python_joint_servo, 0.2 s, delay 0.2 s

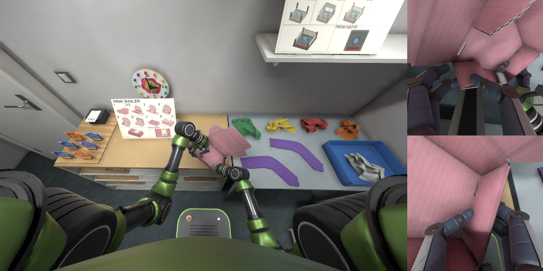R joints -11 -21 108 40 -55 81, 432 -111 823, 49 -2 -87, -9 -100 -2, 9, tips 0 -11 141, 12 23 147, -12 9 144. L joints -19 7 109 38 -101 126, 452 22 962, -8 1 -100, 6 -100 -1, 24, tips 0 0 139, 12 -52 145, -12 -30 146. Torso joints 693. Base. Camera 103 0 1686, 55 1 -83, 1 -100 0
right.servo_j([-0.191, -0.371, 1.890, 0.702, -0.956, 1.414])
right.gripper.move(0.009)
right.move_thumb(0.000, -0.011, 0.141)
right.move_index(0.012, 0.023, 0.147)
right.move_middle(-0.012, 0.009, 0.144)
left.servo_j([-0.325, 0.123, 1.910, 0.670, -1.758, 2.205])
left.gripper.move(0.024)
left.move_thumb(0.000, 0.000, 0.139)
left.move_index(0.012, -0.052, 0.145)
left.move_middle(-0.012, -0.030, 0.146)
torso.move(0.693)
base.move(0.000, 0.000, 0.000)

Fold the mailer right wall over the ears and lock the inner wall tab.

right.servo_j([-0.218, -0.373, 1.888, 0.672, -0.958, 1.381])
right.gripper.move(0.000)
right.move_thumb(0.000, 0.003, 0.135)
right.move_index(0.012, 0.005, 0.142)
right.move_middle(-0.012, 0.002, 0.141)
left.servo_j([-0.111, -0.027, 1.873, 0.894, -1.598, 2.090])
left.gripper.move(0.022)
left.move_index(0.012, -0.050, 0.145)
left.move_middle(-0.012, -0.027, 0.145)
